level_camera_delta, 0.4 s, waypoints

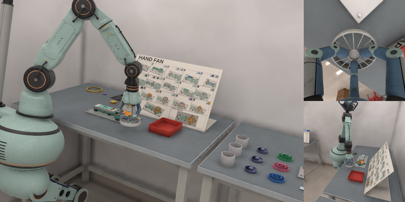R -51 591 1514, 1 100 0, 98 -1 -20, 23, tips 0 -20 132, 17 10 133, -17 9 132. Base. Camera 646, 3 30 95, 100 -9 0

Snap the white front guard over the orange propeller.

R473491600501508499485t500501499i497497498m504498498 B500500500
